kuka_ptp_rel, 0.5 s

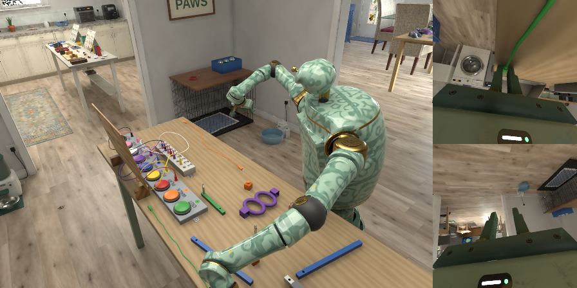R joints 153 69 -147 118 157 -160 52, 361 -495 147, -39 -59 -71, 84 -55 -1, 33. L joints 102 54 -119 47 105 -109 -23, 489 675 16, -40 59 -70, -83 -55 2, 11. Torso joints 212. Base. Camera 539 1050 836, 1 -86 -50, -100 2 -6

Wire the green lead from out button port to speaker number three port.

R: PTP_REL {A1 0.06, A2 0.05, A3 -0.04, A4 0.02, A5 0.00, A6 -0.03, A7 0.00}
L: PTP_REL {A1 1.24, A2 0.69, A3 0.15, A4 1.42, A5 0.33, A6 -1.28, A7 0.78}
L: GRIP(0.0)
